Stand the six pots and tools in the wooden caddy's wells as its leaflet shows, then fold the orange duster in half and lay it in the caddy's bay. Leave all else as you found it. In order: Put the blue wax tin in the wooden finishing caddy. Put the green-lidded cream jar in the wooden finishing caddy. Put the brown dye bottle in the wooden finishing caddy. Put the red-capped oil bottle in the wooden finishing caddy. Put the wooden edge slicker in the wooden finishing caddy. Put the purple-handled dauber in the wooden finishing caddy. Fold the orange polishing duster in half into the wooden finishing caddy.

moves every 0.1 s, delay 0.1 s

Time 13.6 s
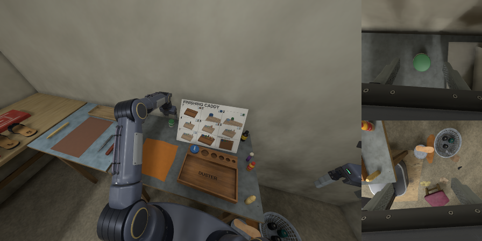C545 R641623282500600500596500472110e587543229 L486662424512594532594500466082e458577335

hold
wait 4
L500500499
hold
hold
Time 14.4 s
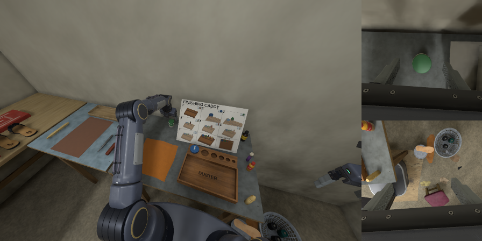C545 R641623282500600500596500472110e587543229 L486665424512594532594500466082e458579336

hold
L500509499500500500482e498505503
L501518499500500500474e499509505
L501522498e500510506
L500518499500500500478
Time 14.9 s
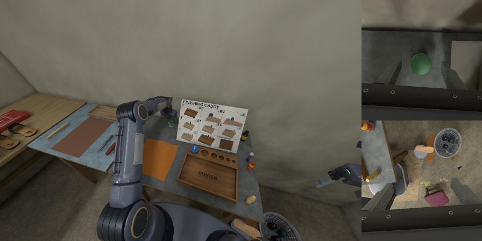C545 R641623282500600500596500472110e587543229 L486668424512594532594500466075e458580337

L499512499
L499507499
hold
hold
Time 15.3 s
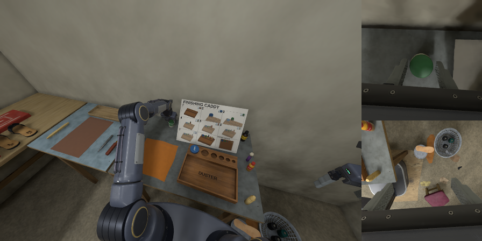C545 R641623282500600500596500472110e587543229 L487674423512594532594500466053e458583338

L499500499500500500484
hold
hold
hold
L500500499500500500494
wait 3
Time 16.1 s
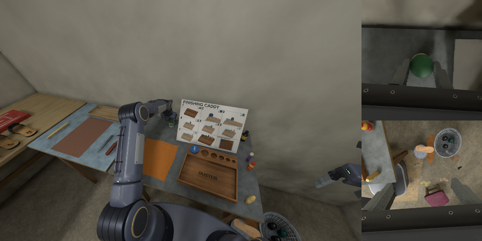C545 R641623282500600500596500472110e587543229 L487674423512594532594500466042e458583338

L499486500
L499471500
L500455499
L500447497
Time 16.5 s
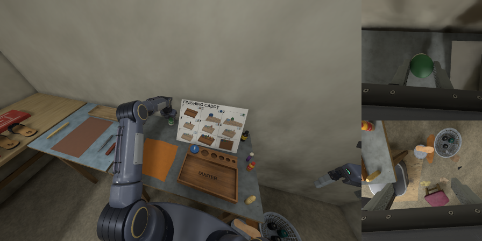C545 R641623282500600500596500472110e587543229 L486666423512594532594500466042e458581337

L502444490
L503447481
L506459466500504500500
L508473454500508500500
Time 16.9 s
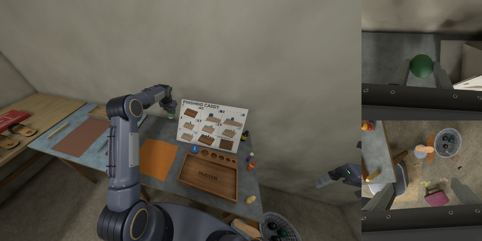C545 R641623282500600500596500472110e587543229 L487644418512594532594500465042e457569330

L510489446500510500500
L511501443500510500500
L514509444499509500500
L518511444499509500500
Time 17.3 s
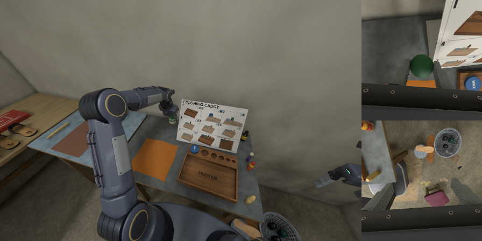C545 R641623282500600500596500472110e587543229 L492640397516594531588500453042e451556316

L524511448500509500500
L529511452500509500500
L536512457499509500500
L541511462499510500500
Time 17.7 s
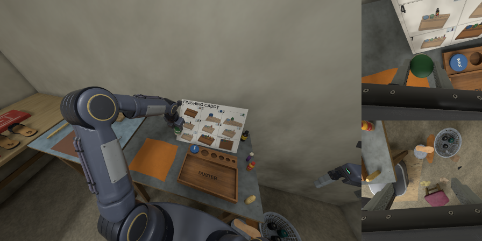C545 R641623282500600500596500472110e587543229 L502645376520594528581500442042e450550306

L547511467500510500500
L551511472500509499500
L552512475500508499500
L551513479500507500500
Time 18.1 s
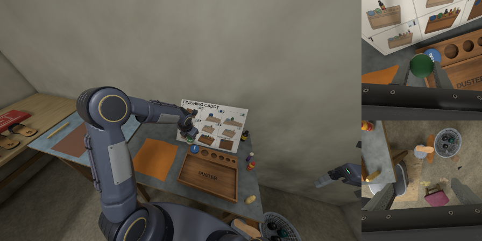C545 R641623282500600500596500472110e587543229 L522649363523594525573500432042e458549307

L549518480500508500500
L543524482500508500500
L529527488500506499500
L515526493
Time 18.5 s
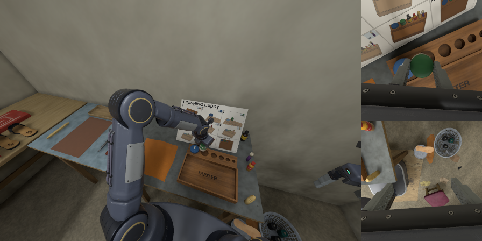C545 R641623282500600500596500472110e587543229 L541658355525594522565500424042e472552310

L504517497
hold
hold
hold
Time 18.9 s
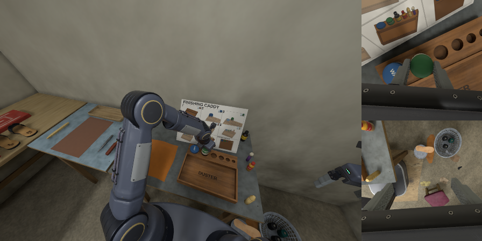C545 R641623282500600500596500472110e587543229 L544663354526594522564500423042e478555313

hold
hold
L499500500
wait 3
L498505500
L498510499
L499513499
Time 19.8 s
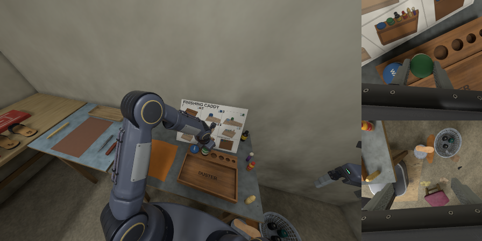C545 R641623282500600500596500472110e587543229 L544664354526594522564500423042e478556313

L499512499
L499513500
L499514499
L499510499
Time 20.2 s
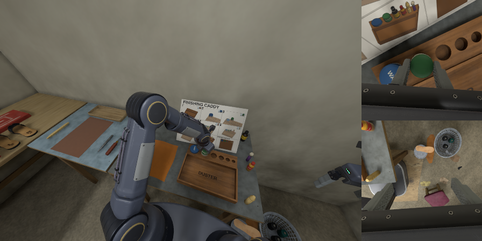C545 R641623282500600500596500472110e587543229 L543668354526594522564500423042e481558314

hold
hold
L499501500500500500510
hold
hold
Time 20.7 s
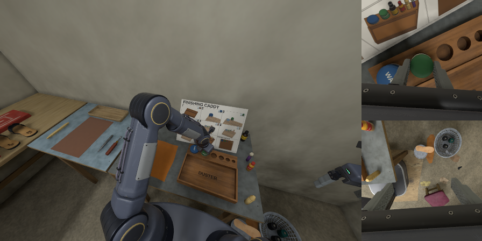C545 R641623282500600500596500472110e587543229 L543671354526594522564500423042e482559315

L499501499
hold
hold
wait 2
R497502506502495500497 L495488500
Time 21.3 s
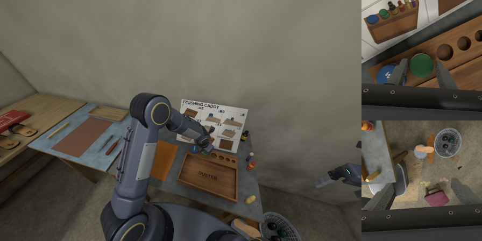C545 R641623282500600500596500472110e587543229 L543671354526594522564500423052e482559315

R495505516503491501494 L488477500500502501500
R491509531504488501500 L471479501500507502500
R489512544505488501493 L455490502499512504497
R487514551505489500500 L445498502499514505500
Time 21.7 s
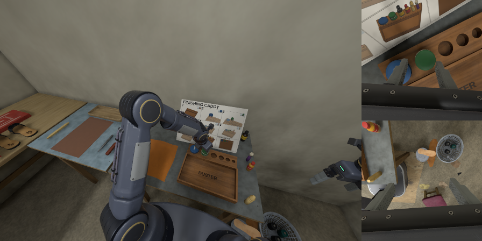C545 R640625289498600503598502482104e589544232 L538664354526594521561501421052e474555314

R487515552504490500496 L443500502499515506500
R487515552504488501500 L443501502499515506500
R487515552505487501496 L443501502498515505500
R487515552506486501500 L443502502498514505500
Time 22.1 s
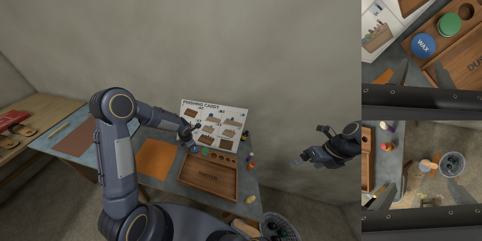C545 R635631310496600509600504498097e598548242 L516664356522596515543504410049e456554314

R486515552506486501496 L443501502499514506500
R486515551506486501500 L444501502499515506500
R487515551506486501496 L443501502499515505497
R488514551506486501500 L443501502499515505500
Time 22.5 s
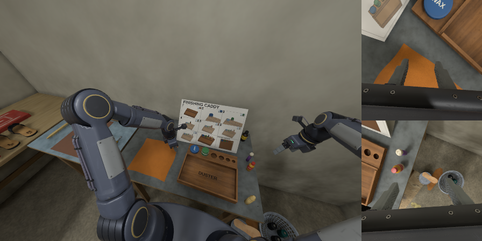C545 R630637332492599515598505518089e604555255 L493664357517598509523504403049e442554311

R488514551506486501496 L443501502499515506500
R487514551506486501500 L444501503499514506500
R487515550506486501500 L444501503499514505500
R487516551505487501500 L443501503499515505500
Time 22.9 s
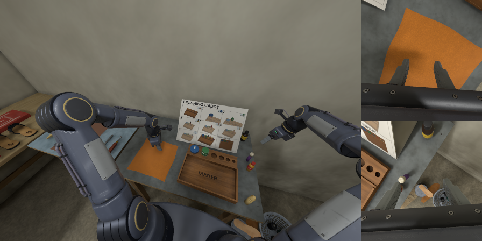C545 R626643353487597520592504538081e609565270 L470664358511599504503504400046e432554306

R488516550505489501494 L443501503499515506500
R488517549505489500500 L444501502499514506497
R488518546505488500500 L446502502499514505497
R491517533505489501500 L460507501499511504497
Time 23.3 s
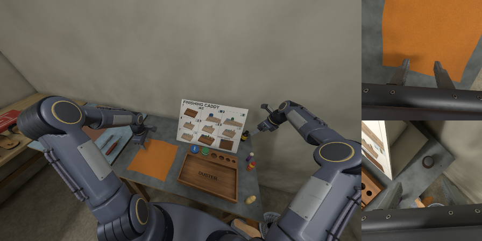C545 R621649374482595524584503554075e609580286 L446664360504600501482502402046e426555302

R495515520504491501500 L472512500500507503500
R498509508 L487510500500503502500
R499503501501499500497
hold
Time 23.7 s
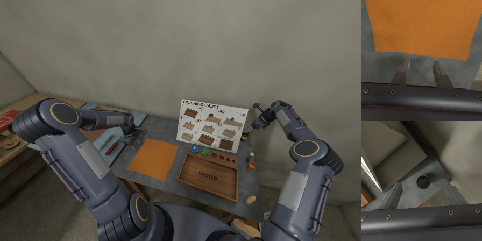C545 R619655384478594526577501564075e607591295 L434667361501600500471500404043e423557303

hold
hold
L500501499
hold
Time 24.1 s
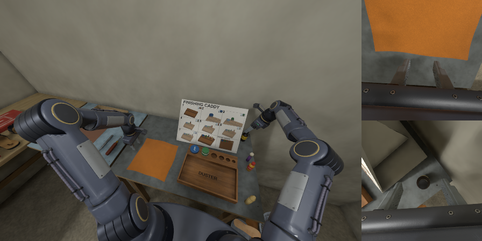C545 R618655384478594526577500564072e607590295 L434667361500600500471500404043e423557303

R500500499
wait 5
R500501498 L501500499
hold
hold
hold
R500511499500500500475 L500501499
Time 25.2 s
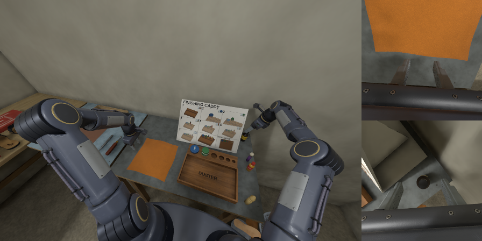C545 R619655384478594526577500564072e607590295 L434667361500600500471500404043e423557303

R501520500500500500462
R501525499
R500521499501500500460
R500515499501500500461
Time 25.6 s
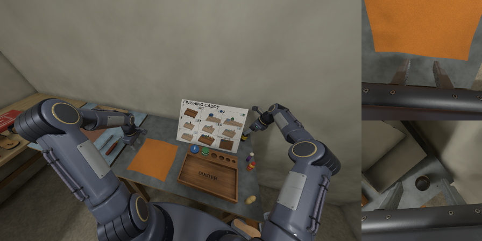C545 R619661385478594526577501564070e608593296 L434668361500600500471500404043e423557303

R500508499
hold
hold
hold
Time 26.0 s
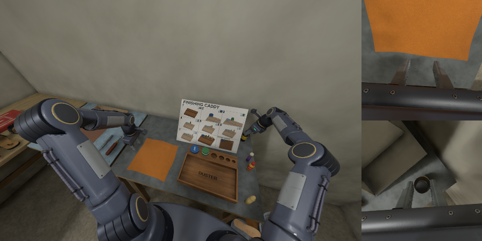C545 R619665385478594527577500564031e609594296 L434668361500600500471500404043e423557303

R500501499500500500484
hold
hold
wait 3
R499487497
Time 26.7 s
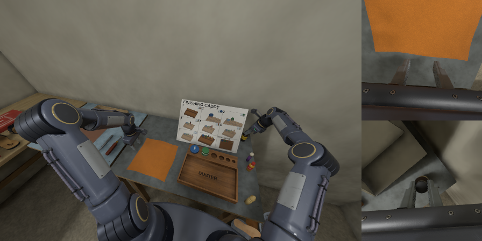C545 R619665385478594527577500564021e609594296 L434668361500600500471500404043e423557303

R497473493
R492463482
R487464469
R482474458
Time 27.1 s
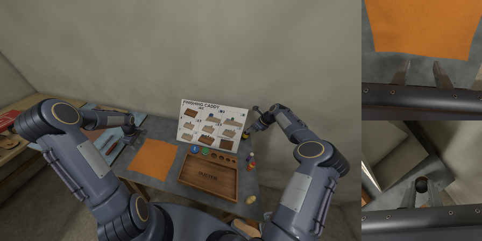C545 R617656381478594527577500564021e609587291 L434668361500600500471500404043e423557303

R478484451e504458457
R474493449
R471498450
R464500456499499500500
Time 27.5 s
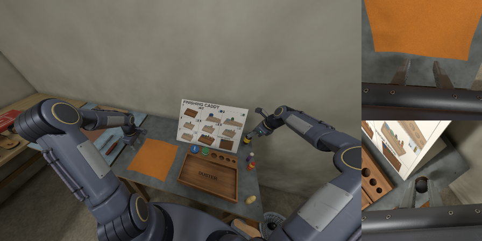C545 R610649366478594527577500564021e610569274 L434667361500600500471500404043e423557303

R458501464
R451501474
R447500483
R445500492
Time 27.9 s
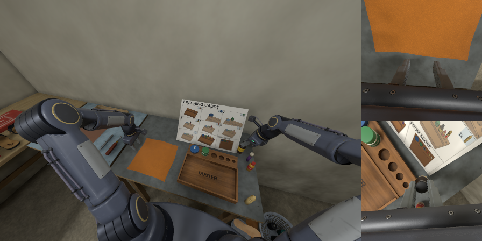C545 R592648349478594526577500564021e604558263 L434667361500600500471500404043e423557304

R443501498
R445504502
R448508503
R459514502
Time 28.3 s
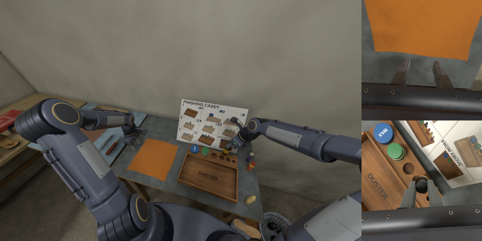C545 R569649348478594526577500564021e597554267 L434667361500600500471500404043e423557303

R474517500
R488512500
R497505499
hold
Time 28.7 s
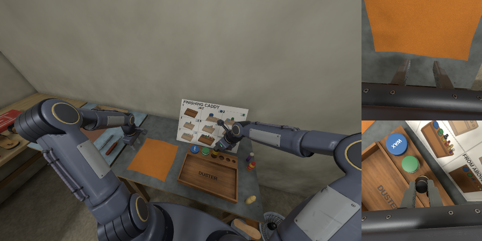C545 R556654349478594526576500564021e593555273 L434668361500600500471500404043e423557303

hold
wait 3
R501500500
hold
hold
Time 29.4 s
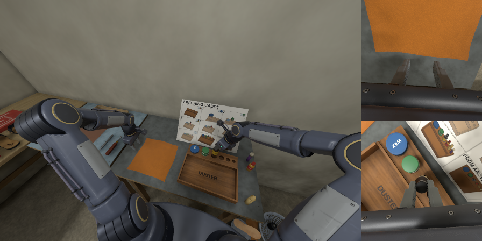C545 R557654349478594526576500564021e593555273 L434667361500600500471500404043e423557303

hold
R500506498
R500511498
R500513498
R500511499
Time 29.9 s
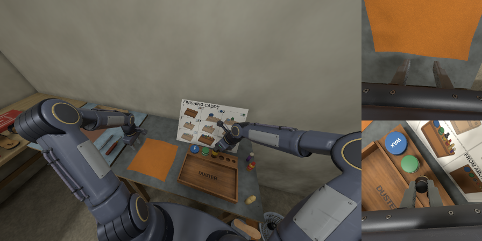C545 R557656349478594526576500564021e593556274 L434667361500600500471500404043e423557303

R500513499
R500514499
R501509499
R501504499
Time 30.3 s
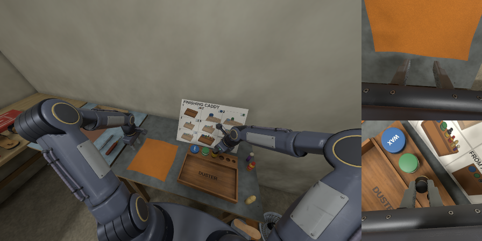C545 R557662349478594526576500565021e593558277 L434667361500600500471500404043e423557303

hold
hold
R500501499500500500510
hold
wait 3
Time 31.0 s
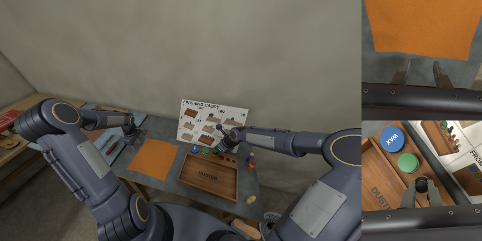C545 R557662349478594526576500564021e593558277 L434667361500600500471500404043e423557303

hold
hold
hold
R501486499
R505473497500500500507
